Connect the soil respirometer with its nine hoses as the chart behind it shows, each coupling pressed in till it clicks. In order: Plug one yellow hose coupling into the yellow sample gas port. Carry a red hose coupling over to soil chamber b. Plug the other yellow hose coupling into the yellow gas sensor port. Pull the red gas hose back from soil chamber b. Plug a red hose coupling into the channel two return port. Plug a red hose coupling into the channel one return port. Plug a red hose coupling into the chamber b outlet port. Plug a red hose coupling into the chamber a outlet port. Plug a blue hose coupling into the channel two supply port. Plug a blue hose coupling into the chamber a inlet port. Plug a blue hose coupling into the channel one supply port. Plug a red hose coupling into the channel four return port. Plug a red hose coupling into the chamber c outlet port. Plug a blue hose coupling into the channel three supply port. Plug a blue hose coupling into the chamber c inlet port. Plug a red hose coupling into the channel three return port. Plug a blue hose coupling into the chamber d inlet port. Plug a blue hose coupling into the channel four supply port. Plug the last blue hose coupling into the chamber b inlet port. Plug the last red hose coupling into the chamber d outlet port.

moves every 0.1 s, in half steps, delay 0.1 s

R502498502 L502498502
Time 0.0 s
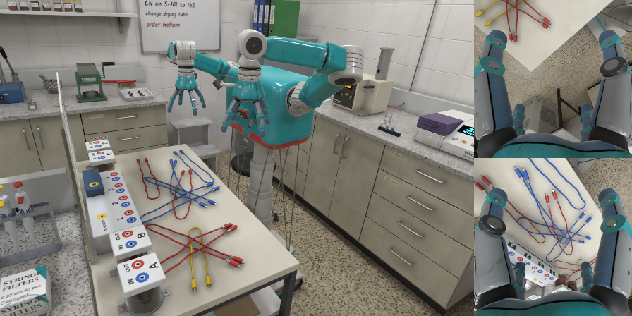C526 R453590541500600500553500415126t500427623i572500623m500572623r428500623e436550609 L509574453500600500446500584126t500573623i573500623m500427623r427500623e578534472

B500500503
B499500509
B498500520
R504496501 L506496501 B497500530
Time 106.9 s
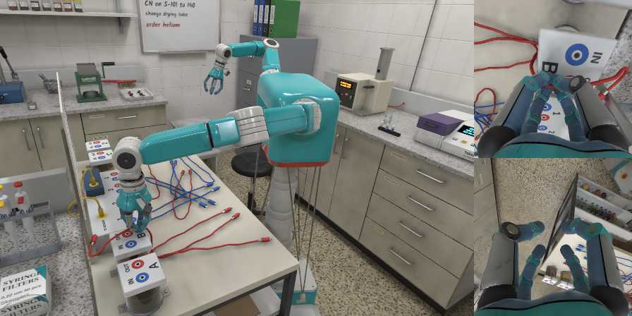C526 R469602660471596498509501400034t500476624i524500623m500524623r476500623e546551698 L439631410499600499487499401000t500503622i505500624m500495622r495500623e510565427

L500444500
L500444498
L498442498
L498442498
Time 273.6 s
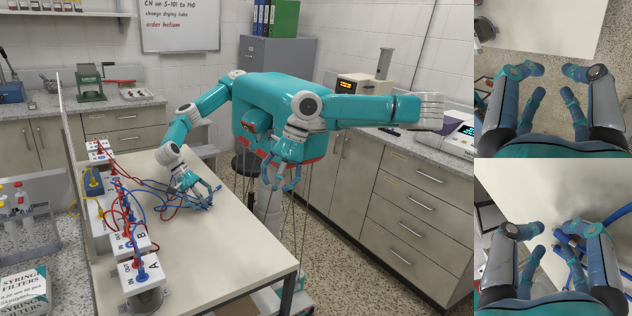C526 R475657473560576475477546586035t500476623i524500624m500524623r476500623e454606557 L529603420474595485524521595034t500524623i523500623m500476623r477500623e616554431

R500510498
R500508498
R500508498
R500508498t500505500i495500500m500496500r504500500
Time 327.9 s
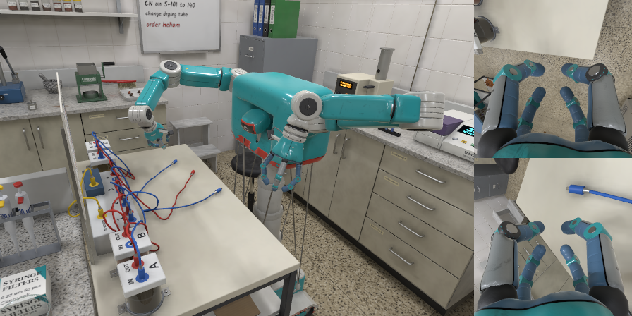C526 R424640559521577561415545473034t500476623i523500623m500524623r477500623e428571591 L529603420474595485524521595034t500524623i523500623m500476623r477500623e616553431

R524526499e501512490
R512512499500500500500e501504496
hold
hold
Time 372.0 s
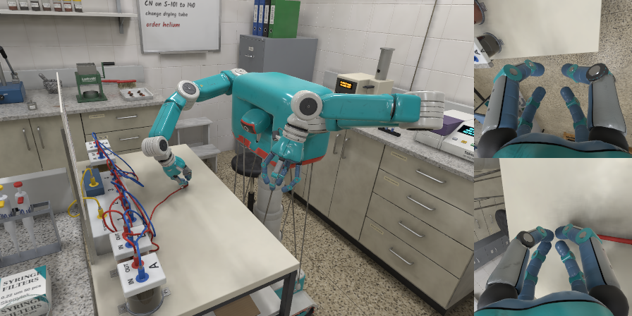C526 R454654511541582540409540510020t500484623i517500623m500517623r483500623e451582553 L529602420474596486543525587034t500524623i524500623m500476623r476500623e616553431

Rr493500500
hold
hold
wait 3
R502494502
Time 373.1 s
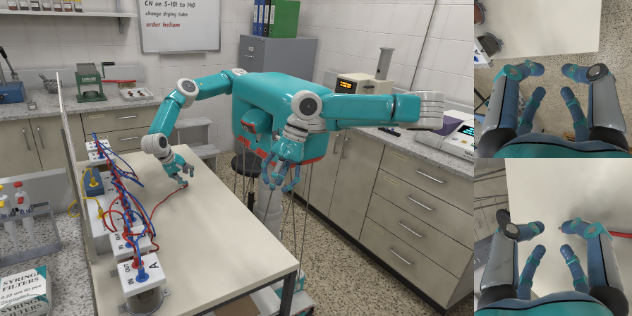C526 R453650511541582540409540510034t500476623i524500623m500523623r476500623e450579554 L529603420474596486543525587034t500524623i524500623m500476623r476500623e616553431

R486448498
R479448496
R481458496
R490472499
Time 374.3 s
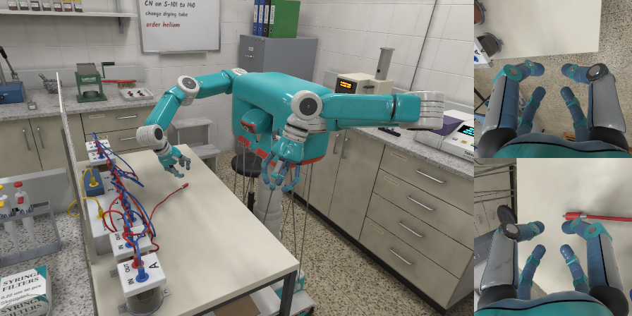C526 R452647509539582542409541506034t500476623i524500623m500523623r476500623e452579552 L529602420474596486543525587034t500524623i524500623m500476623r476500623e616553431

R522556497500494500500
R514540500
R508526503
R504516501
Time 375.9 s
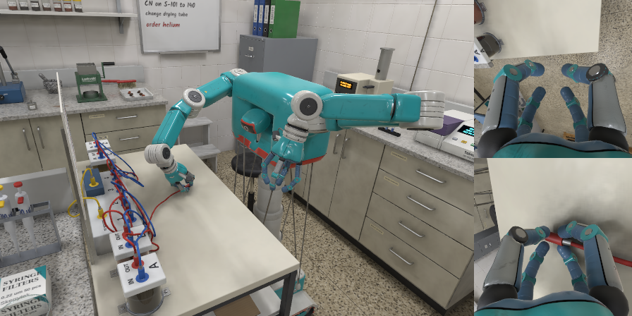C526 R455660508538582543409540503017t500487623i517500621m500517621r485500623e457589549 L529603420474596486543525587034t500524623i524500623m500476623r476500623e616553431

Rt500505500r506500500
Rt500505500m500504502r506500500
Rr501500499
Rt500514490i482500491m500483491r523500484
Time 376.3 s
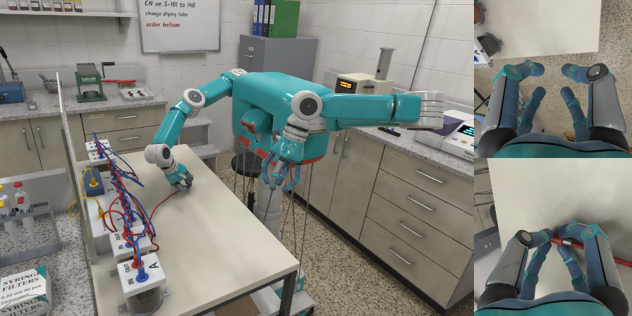C526 R455659508538582543409540503013t500491624i518500622m500518622r488500625e457589549 L529603420474596486543525587034t500524623i524500623m500476623r476500623e616553431

Rt500519486i475500486m500476486r530500478
Rt500516488i478500487m500478487r528500480
Rt500516489m500478487r529500479
Ri479500487m500477486r529500478
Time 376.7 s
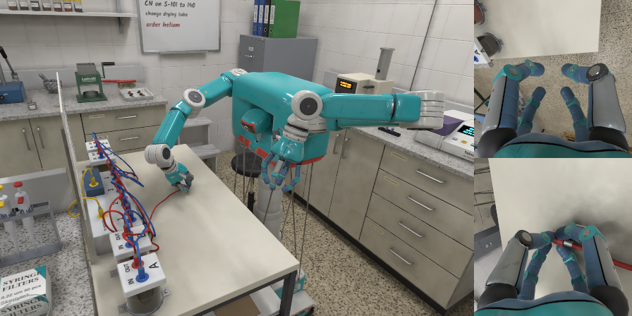C526 R456659509538582543409541503008t500494621i514500620m500516621r489500623e457589549 L529602420474595486543525587034t500524623i524500623m500476623r476500623e616553431

Ri479500487m500476485r530500477
Rt500516490i478501486m500475484r531501476
Rt500516489i477501485m500474483r532501475
R502506502t500517488i476501483m500473481r533501473
R502496502i475501483m500472481r534501472
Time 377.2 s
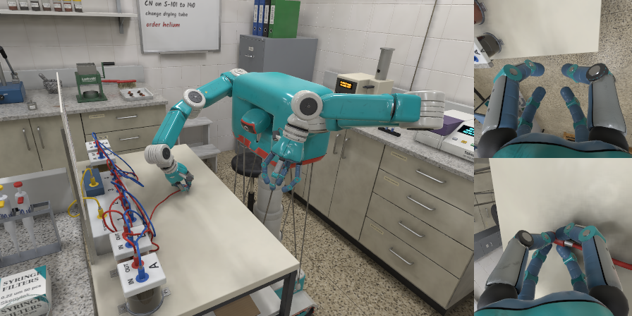C526 R456659509538582543409541503007t500495621i514500620m500515621r489500623e457589549 L529602420474595486543525587034t500524623i524500623m500476623r476500623e616553431

R502486502t500518487i474501481m500472480r534501470
R500474504t500517487i472500480r530500474
R499462508498498500500t500516487i471500478m500471478r530500473
R496462519496494502500t500517486i471500477m500470477r531500472
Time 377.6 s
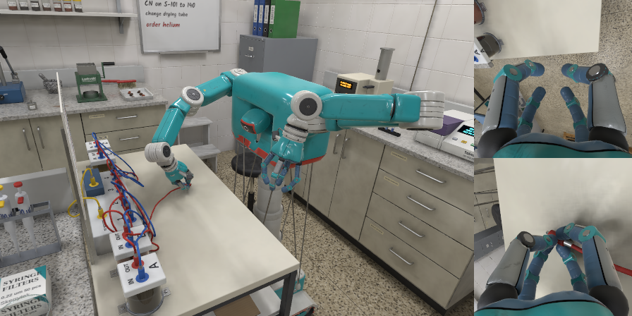C526 R456656509538582543409541503003t500499619i514500621m500515621r493500621e453583551 L529603420474596486543525587034t500524623i524500623m500476623r476500623e616553431

R495466529494488503500i470500476m500469476r532500471e467440526
R493468539492482501500t500518485i469500475m500468475r532500469
R490472550490478501500
R489476558488476503500
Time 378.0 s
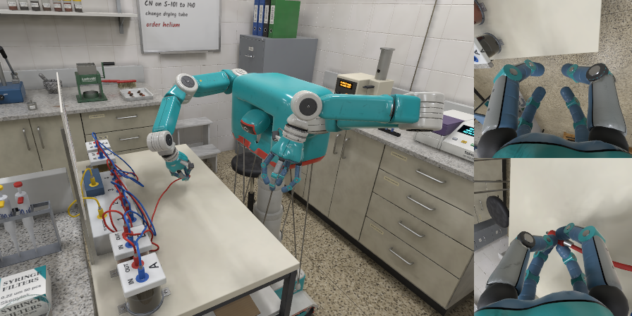C526 R454649516532584543408539491003t500499618i514500621m500515621r493500621e445571559 L529603420474596486543524587034t500524623i524500623m500476623r476500623e616554431

R488480564488474503500
R486482568490472503500
R486482570490472503500e475446556
R485482572490472503500
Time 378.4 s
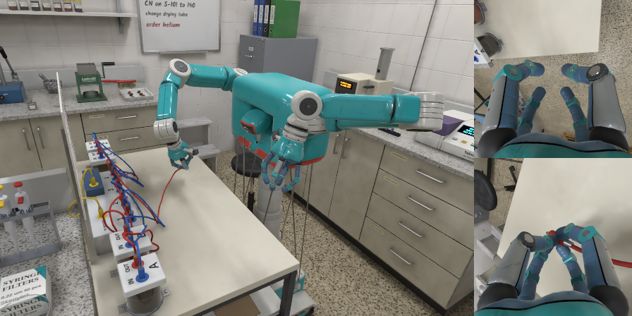C526 R451646530521589541411535470003t500499618i514500621m500515621r493500621e439559571 L529603420474596486543525587034t500524623i524500623m500476623r476500623e616553431

R485484572493472505500
R487486574495472505500
R485484572495472505500
R484484570496474502500
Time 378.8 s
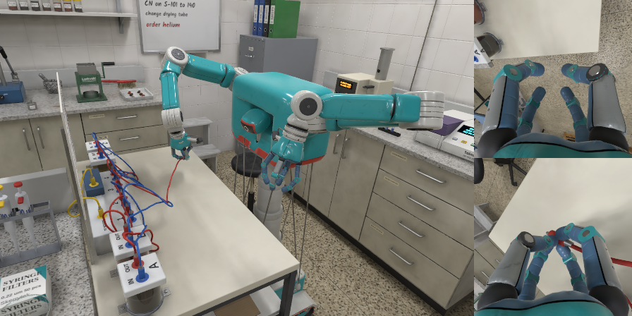C526 R448643545510592539419530450003t500499618i514500621m500515621r493500621e435550584 L529603420474596486543525587034t500524623i524500623m500476623r476500623e616553431

R486484566498478502500e494468553
R490488552498486502500
R494492533498490502500
R498496516
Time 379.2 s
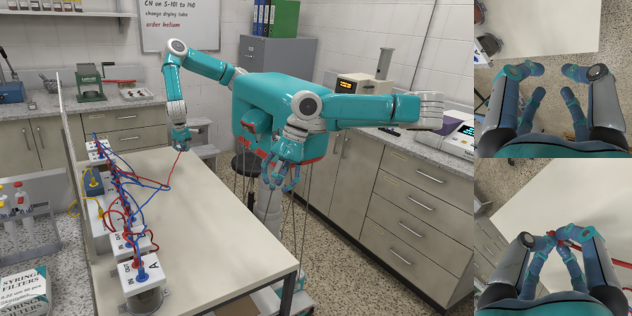C526 R446640557503593537426527438003t500499618i514500621m500515621r493500621e434545593 L529603420474596486543525587034t500524623i524500623m500476623r476500623e616553431

hold
hold
hold
hold
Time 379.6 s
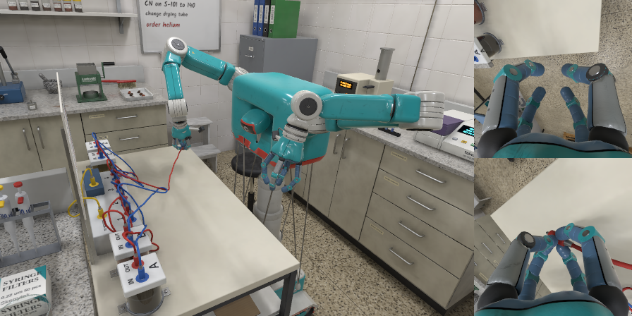C526 R445640559502593537427527437003t500499618i514500621m500515621r493500621e434545594 L529603420474596486543525587034t500524623i524500623m500476623r476500623e616553431

hold
hold
hold
hold
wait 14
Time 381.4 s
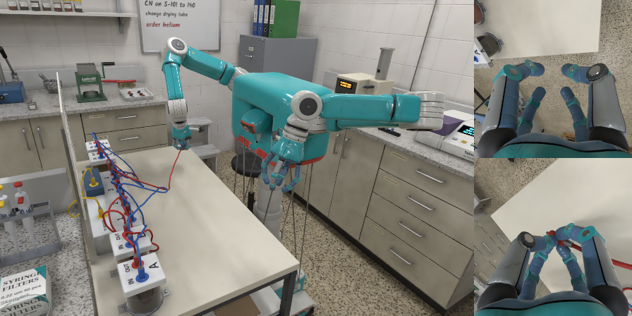C526 R445640558502593537427527437003t500499618i514500621m500515621r493500621e434545594 L529603420474596486543525587034t500524623i524500623m500476623r476500623e616553431

hold
hold
hold
hold
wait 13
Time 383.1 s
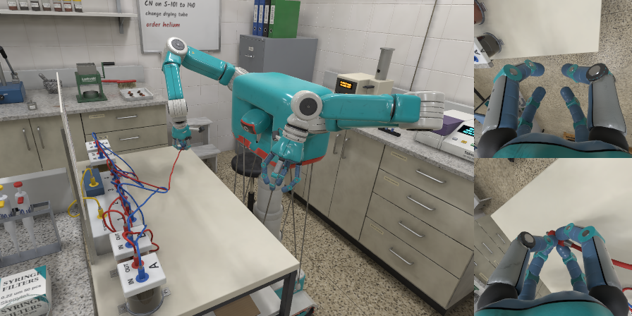C526 R445640558502593537427527437003t500499618i514500621m500515621r493500621e434545594 L529603420474596486543525587034t500524623i524500623m500476623r476500623e616553431

hold
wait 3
R499492512
R495486525
R489476544
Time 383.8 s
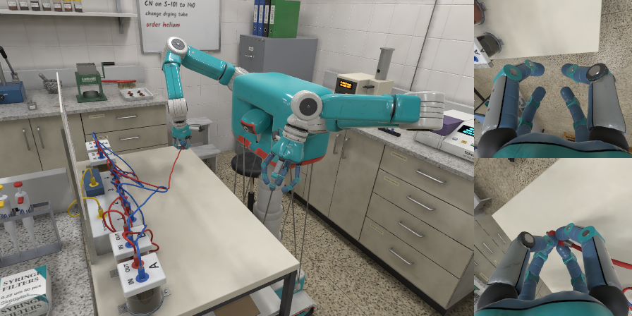C526 R445639561502593537427527437003t500499618i514500621m500515621r493500621e434544596 L529603420474596486543525587034t500524623i524500623m500476623r476500623e616553431

R485468558
R480466563
R475468557498502502500
R468470548493504507500e511478571
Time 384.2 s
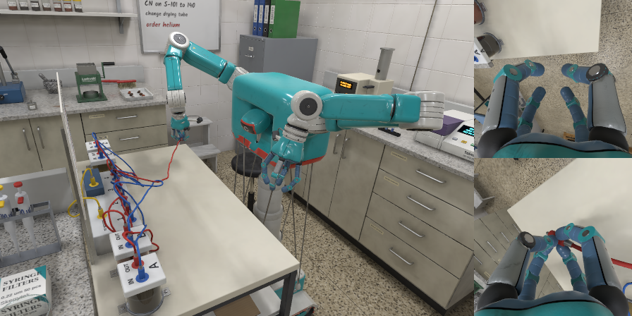C526 R441633573502593536426526438003t500499618i514500621m500515621r493500621e435540611 L529603420474596486543525587034t500524623i524500623m500476623r476500623e616553431

R463472541485508510500e515480577
R459474531478512515500
R454478522470514518500
R447480513466516520500r532500470
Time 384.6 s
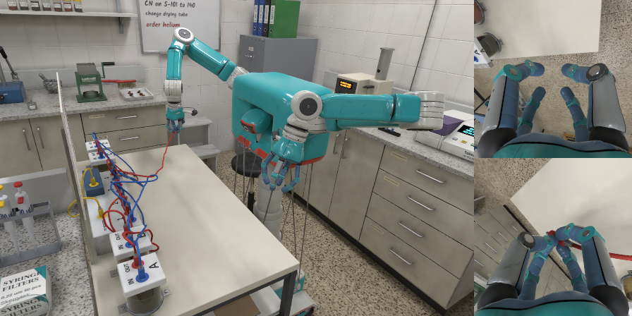C526 R432628580494597521420508441003t500499618i514500621m500515621r493500621e439537629 L529603420474596486543525587034t500524623i524500623m500476623r476500623e616553431

R440482505464518519500
R429482497462520517500
R420484492462520517500
R416484490462518517500t500518484i468500472m500466472r534500467
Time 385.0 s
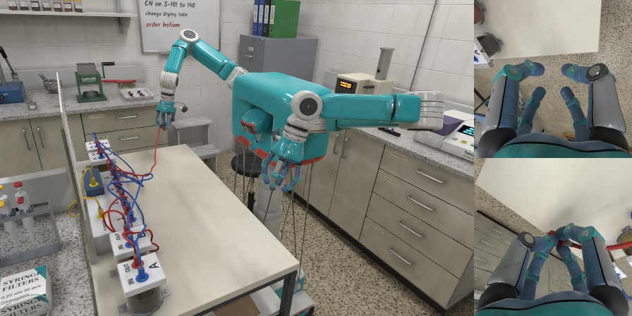C526 R416625579482598497413482455003t500499618i514500621m500515621r493500621e442541644 L529603420474596486543525587034t500524623i524500623m500476623r476500623e616553431

R418484488462518515500t500521480i465500466m500463466r536500460e511518539
R418484488459518513500t500523476i462500460m500460460r539500454e508518531
R416484488459518511500t500524475i461500458m500459458r539500452e505520526
R415486484457516509500e500520516
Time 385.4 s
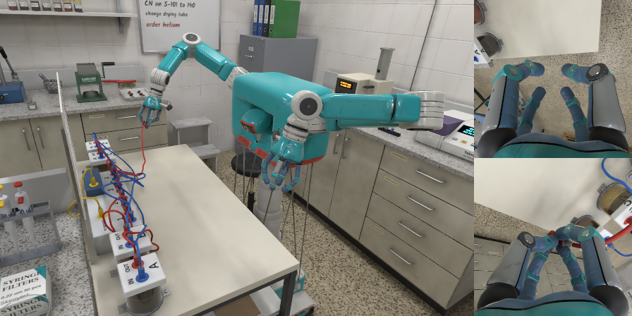C526 R398622576470591472411463475002t500500617i513500621m500516621r494500621e444545650 L529603420474596486543525587034t500524623i524500623m500476623r476500623e616553431

R417488482457516509500m500459457r539500452
R418490476459514509500
R420494474461514507500t500523477
R421498467466510504500
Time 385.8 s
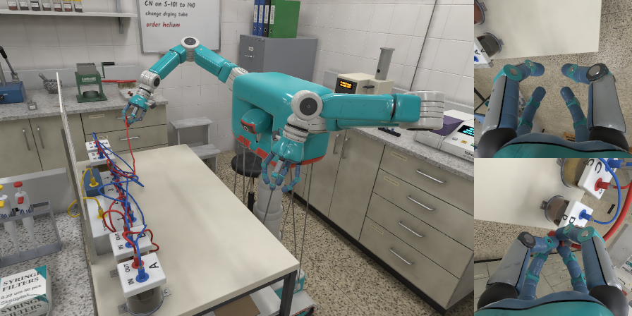C526 R380620571460577451412453497002t500501617i513500621m500516621r494500621e441550650 L529602420474595486543525587034t500524623i524500623m500476623r476500623e616553431

R421500463472508503500
R423504461482506502500
R425510461
R429516462496500500500
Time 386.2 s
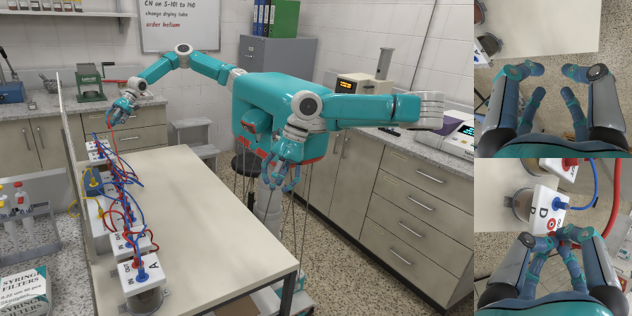C526 R363621564457570443413452507002t500501617i513500621m500516621r494500621e434559641 L529602420474596486543525587034t500524623i524500623m500476623r476500623e616553431

R438520467t500521479i463500462m500460461r538500456e469548445
R457518477i463500461m500460460e481534458
R474512485t500518484i466500469m500464468r535500464e488522471
R489504493t500515488i470500475m500467474r532500471
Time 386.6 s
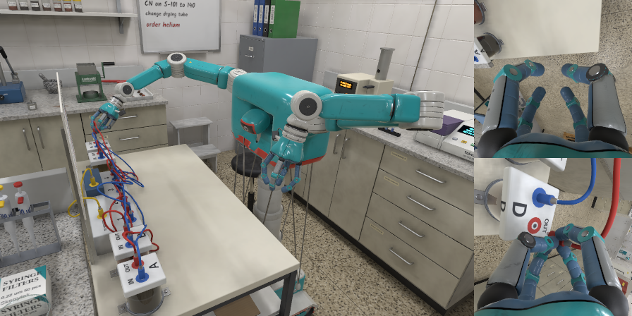C526 R352626558457569442413452507002t500501617i513500621m500516621r494500621e429567632 L529603420474596486543525587034t500524623i524500623m500476623r476500623e616553431

Rt500515487
Rr532500470
hold
hold
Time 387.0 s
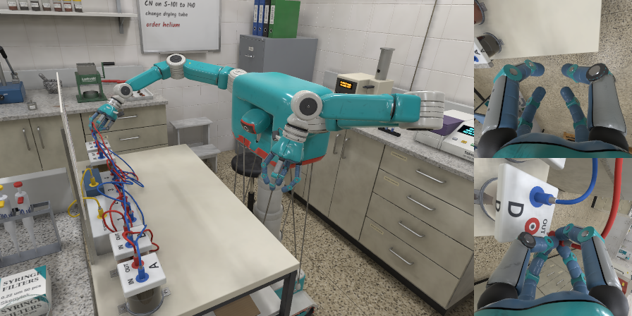C526 R352626558457569442413452508002t500500617i513500621m500516621r493500621e429567631 L529603420474596486543525587034t500524623i524500623m500476623r476500623e616553431

hold
R506506503500502498500
R511514505499504494500
R513518504499506492500
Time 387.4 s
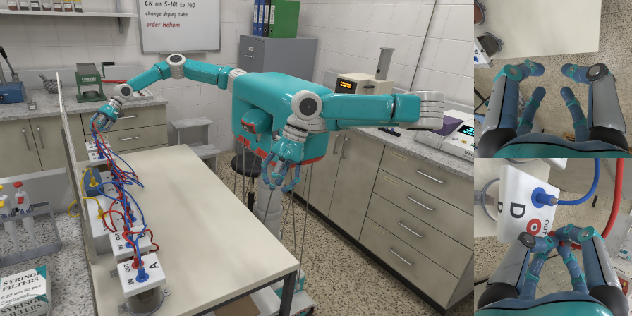C526 R353627558457570442412453509002t500500617i513500621m500516621r493500621e429567632 L529603420474596486543525587034t500524623i524500623m500476623r476500623e616553431

R513518504499506492500
R508514501
R504510501
R498508500
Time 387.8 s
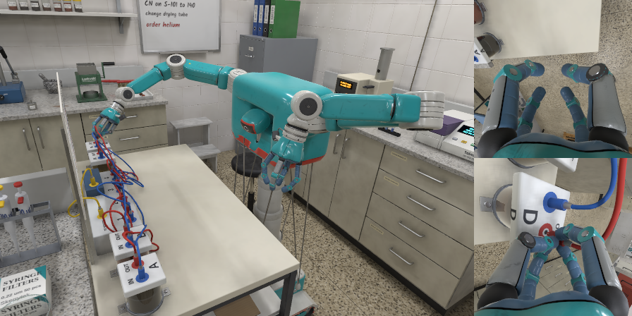C526 R354631559458571443411456511002t500500617i513500621m500516621r493500621e429568632 L529603420474596486543525587034t500524623i524500623m500476623r476500623e616553431

R494506501
R496508500500500498500
R498508500501500496500
R500516502501500494500t500517485i468500472m500466471r534500467
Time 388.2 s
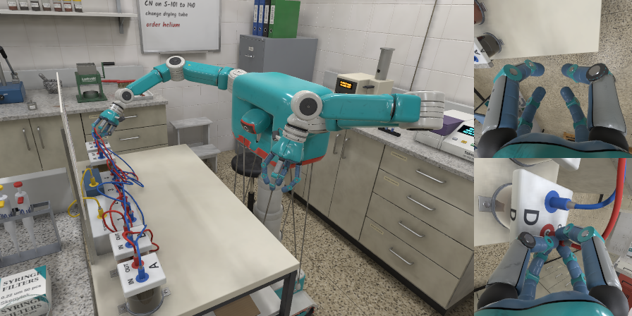C526 R353633558459571443410457511002t500500617i513500621m500516621r493500621e428570631 L529603420474596486543525587034t500524623i524500623m500476623r476500623e616553431

R500526502503500492500t500519482i465500466m500463466r536500461
R500534502t500522478i463500461m500460460r538500455
R500540502503500494500t500523477i462500458m500459457r539500452
R502540502
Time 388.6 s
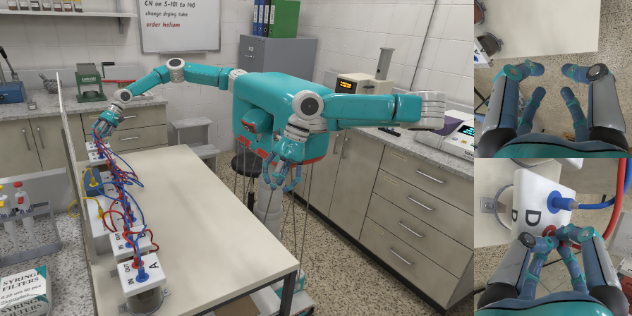C526 R353635558461572443409460512002t500501617i513500621m500516621r494500621e428573630 L530602420474595486543525587034t500524623i524500623m500476623r476500623e616553431

R500528502
R500520502504500498500
R502510502502500502500
R502504502500500504500
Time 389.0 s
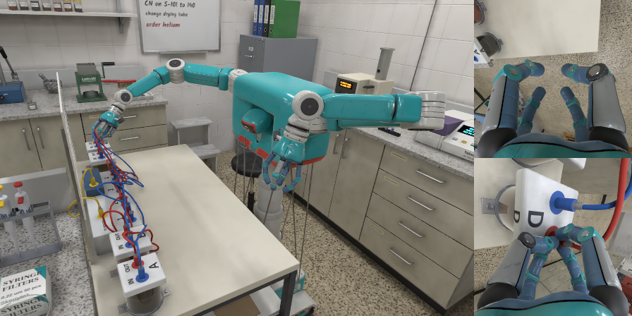C526 R353635558460572443410458512002t500501617i513500621m500516621r494500621e428572630 L529603420474596486543525587034t500524623i524500623m500476623r476500623e616553431

R504502501500500504500
R502500502500500502500
R502500502
hold
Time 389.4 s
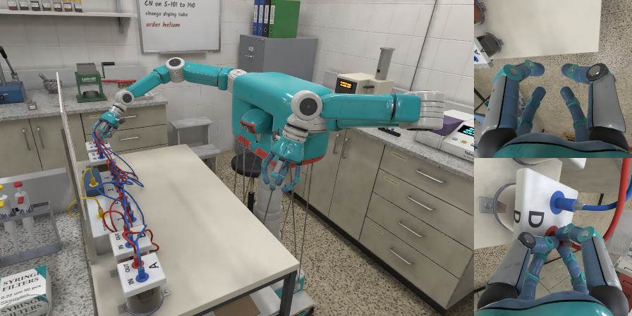C526 R353635558458571443411457512002t500501617i513500621m500516621r494500621e428571631 L529603420474596486543525587034t500524623i524500623m500476623r476500623e616553431

hold
R502496502
R502492502t500522478i462500459m500459458r539500454
Rt500513487i469500472m500466471r531500469
R502490502t500493501i489500493m500486492r507500493
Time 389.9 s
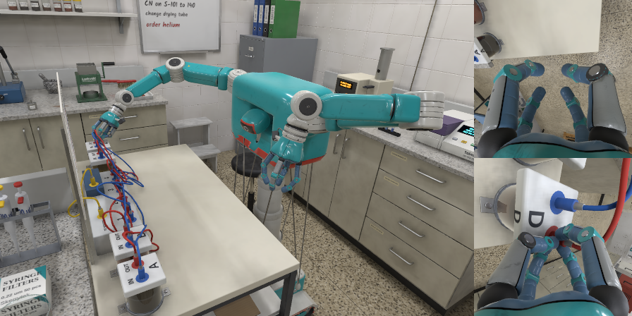C526 R353635558459571443410457512002t500501617i513500621m500516621r494500621e428571631 L529603420474596486543525587034t500524623i524500623m500476623r476500623e616553431

Rt500477506i508500502m500505501r486500502
Rt500476507i512500503m500509502r483500503
Rt500481506i513500502m500509502
Ri511500502m500508502
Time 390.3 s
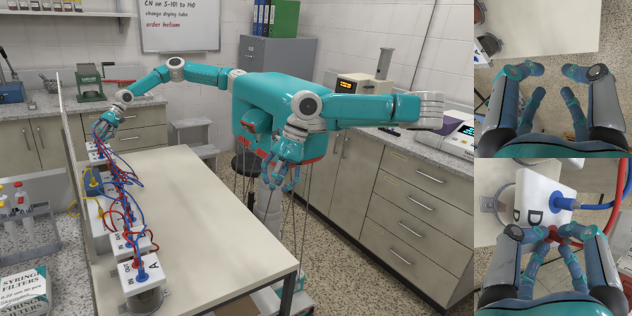C526 R353634559458571443411457512030t500479623i522500623m500522623r482500622e428570631 L529602420474596486543525587034t500524623i524500623m500476623r476500623e616553431

Ri503500500m500502500r493500501
R500502502500500500500t500498500i499500500r493500501
Rr492500502
R502498504m500499500r492500502
R505494507
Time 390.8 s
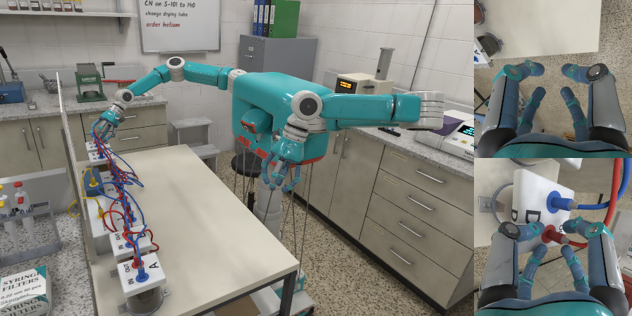C526 R353633558458571443411456512035t500476623i525500623m500524623r479500622e428570631 L529603420474596486543525587034t500524623i524500623m500476623r476500623e616553431

R510488515r492500502
R520462530r493500502e514462531
R531434542r498500501
R541418555t500501500r503500500
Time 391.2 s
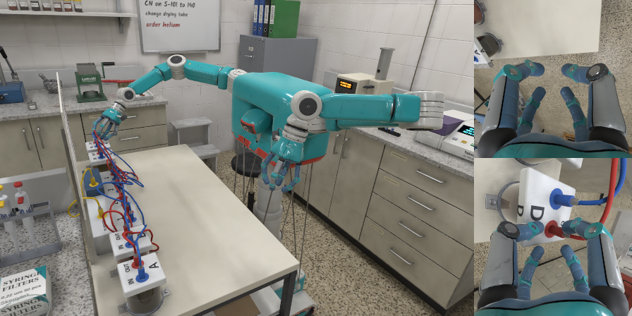C526 R356628563458571443411457512035t500476623i524500623m500524623r471500624e432563638 L529602420474596486543525587034t500524623i524500623m500476623r476500623e616553431

R548420563502500500500r505500499
R548428561506500497500
R549442552509500495500
R554454550515500494500
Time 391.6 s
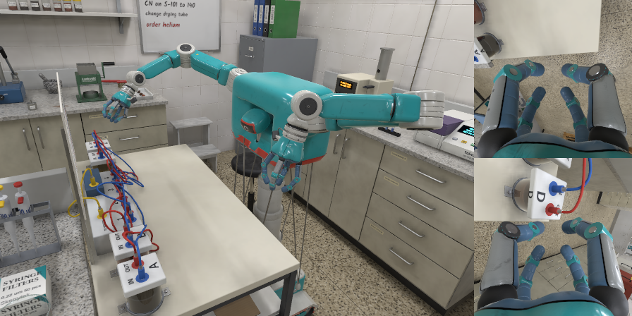C526 R366613575458573445410457511034t500477623i524500623m500524623r475500623e441554652 L529602420474596486543525587034t500524623i524500623m500476623r476500623e616553431

R563462551519502492500
R573470555523502489500
R584476558525502489500
R597480565525502491500
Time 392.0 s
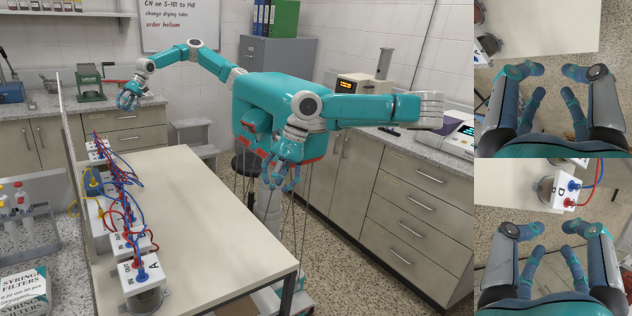C526 R381606586463582457408462506034t500477623i524500623m500524623r476500623e451550662 L529603420474596486543525587034t500524623i524500623m500476623r476500623e616553431

R608482573525502491500
R614486577525502489500
R612492573523502489500
R599496564521502489500
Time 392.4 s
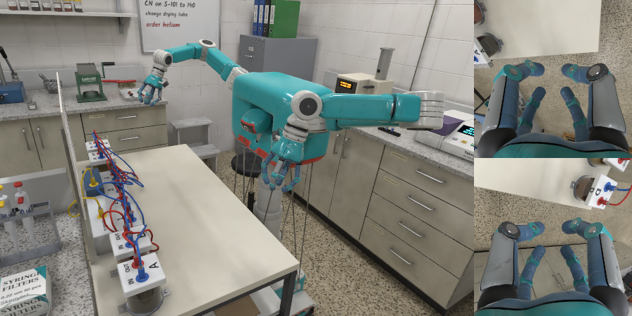C526 R404603602468591473405468502034t500477623i524500623m500524623r476500623e466554675 L529602420474596486543525587034t500524623i524500623m500476623r476500623e616553431

R583498554521502489500e544526533
R559498539515502492500e529524521
R535498522509500495500
R515498510
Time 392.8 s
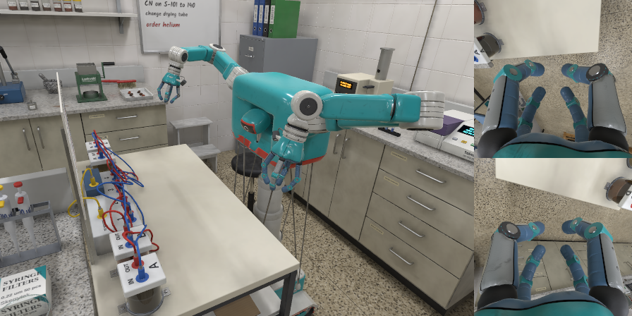C526 R420603612473595484404473500034t500477623i524500623m500524623r476500623e473559680 L529602420474596486543525587034t500524623i524500623m500476623r476500623e616553431

R504498503
hold
hold
hold
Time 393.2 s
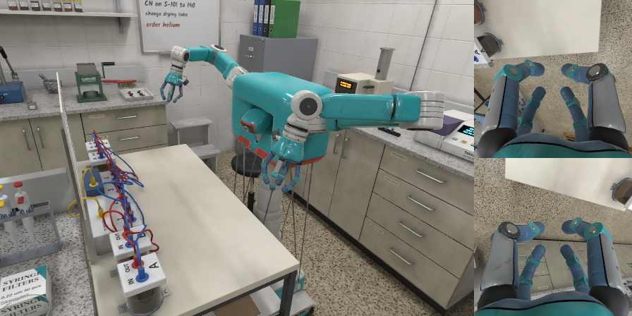C526 R421603612474596486404474499034t500477623i524500623m500524623r476500623e474559681 L529602420474596486543525587034t500524623i524500623m500476623r476500623e616553431

hold
hold
hold
R502498500
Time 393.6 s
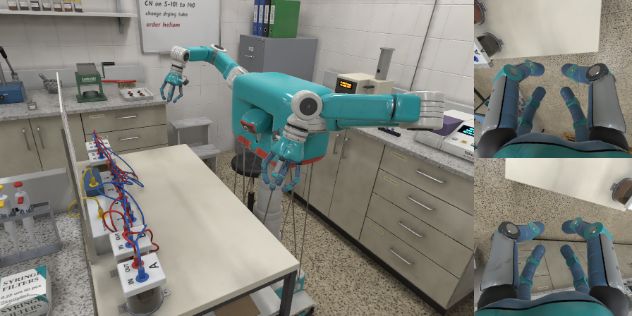C526 R421603612474596486403474499034t500477623i524500623m500524623r476500623e473559681 L529602420474596486543525587034t500524623i524500623m500476623r476500623e616553431

hold
hold
hold
hold
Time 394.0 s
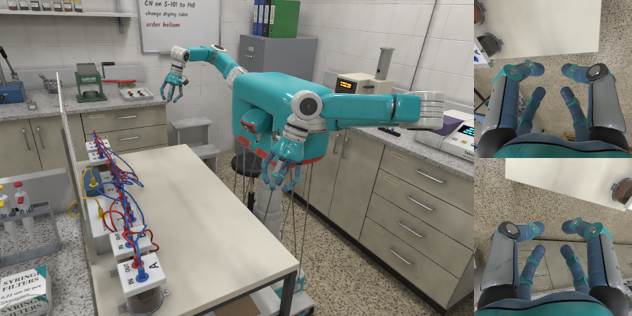C526 R421603612474596486403474499034t500477623i524500623m500524623r476500623e473559681 L529602420474596486543525587034t500524623i524500623m500476623r476500623e616553431

done
